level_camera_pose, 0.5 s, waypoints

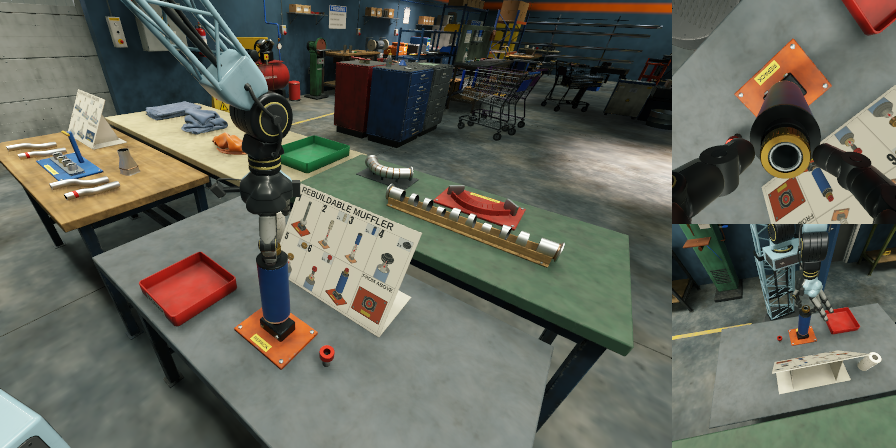R -123 413 545, -1 100 0, -13 0 99, 49, tips 0 -37 176, 30 125 157, 0 35 178, -30 124 157. Base. Camera 702, 2 54 84, 100 -4 0
R469603386499600500487500599049t500500500i500500500m500500500r500500500 B500500500

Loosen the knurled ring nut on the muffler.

R469603387499600500575500567048i500499501
